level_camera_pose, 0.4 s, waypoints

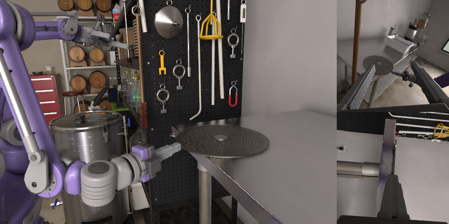R 12 241 589, 69 0 73, 0 -100 0, 0. L -192 -70 888, 71 19 -67, -58 -38 -72, 80. Camera 767, -1 23 97, 100 4 0
R503560397569500573500400500000 L452483472571519433442462428080

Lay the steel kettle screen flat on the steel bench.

R511560401569499573500400499000
